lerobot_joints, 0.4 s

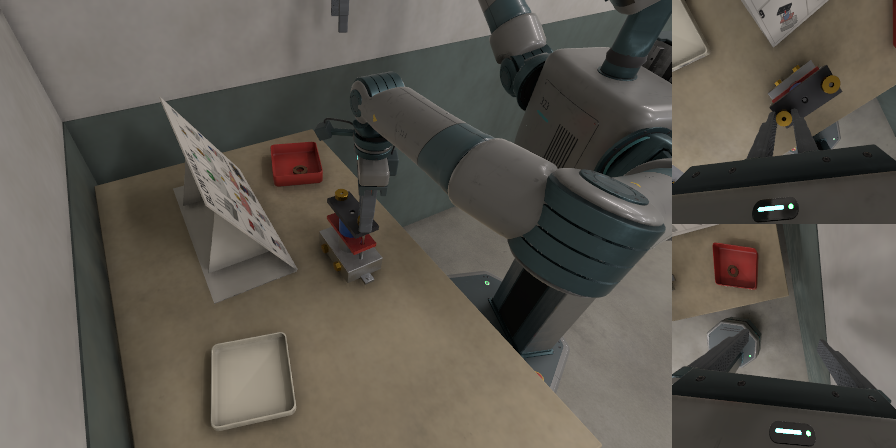R joints -18 131 26 87 128 -94 14, 522 -500 347, 0 0 -100, 0 -100 0, 128. L joints 113 30 -101 107 109 -85 66, 557 109 161, 0 0 -100, -15 -99 0, 28. Torso joints 630. Base. Camera 705 638 694, -12 -70 -71, -99 15 2
{"right_j1.pos": -17.7, "right_j2.pos": 130.7, "right_j3.pos": 25.6, "right_j4.pos": 86.8, "right_j5.pos": 128.4, "right_j6.pos": -94.0, "right_j7.pos": 13.8, "right_grip.pos": 100, "left_j1.pos": 112.7, "left_j2.pos": 29.9, "left_j3.pos": -101.1, "left_j4.pos": 106.7, "left_j5.pos": 108.8, "left_j6.pos": -84.9, "left_j7.pos": 65.6, "left_grip.pos": 22, "t1.pos": 630.2, "forward.pos": 0.0, "left.pos": 0.0, "turn_left.pos": 0.0}

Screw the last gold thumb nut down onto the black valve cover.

{"right_j1.pos": -17.6, "right_j2.pos": 130.7, "right_j3.pos": 25.5, "right_j4.pos": 86.8, "right_j5.pos": 128.3, "right_j6.pos": -94.1, "right_j7.pos": 13.8, "right_grip.pos": 100, "left_j1.pos": 108.0, "left_j2.pos": 30.3, "left_j3.pos": -94.6, "left_j4.pos": 106.6, "left_j5.pos": 105.9, "left_j6.pos": -89.8, "left_j7.pos": 1.9, "left_grip.pos": 16, "t1.pos": 629.9, "forward.pos": 0.0, "left.pos": -0.1, "turn_left.pos": 0.0}
